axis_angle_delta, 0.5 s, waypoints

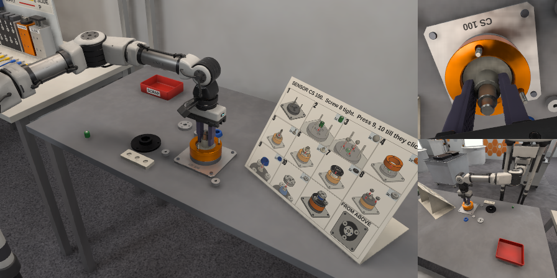R 672 -404 71, 0 0 -100, -1 100 0, 27. Base. Camera -76 -909 693, 69 46 -57, 55 -83 0

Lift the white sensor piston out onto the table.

position: 0.0 0.5 9.4; gripper: 1.8
base: 0.0 0.0 0.0
